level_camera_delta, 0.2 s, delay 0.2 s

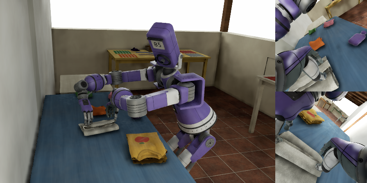R -276 684 1388, -3 100 -1, 48 0 -88, 34, tips 16 24 124, 21 72 125, 4 75 125, -12 74 122. L -125 685 1465, 1 100 0, 48 0 -88, 36, tips 15 -23 124, 21 -73 125, 4 -75 125, -13 -74 122. Base. Camera 1560, 1 32 95, 100 -5 0

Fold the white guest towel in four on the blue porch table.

R509499489500500500490t499504500i500493500m500492500r500493500 L507500486500500500491t500497500i500506500m500507500r500507500 B500500500
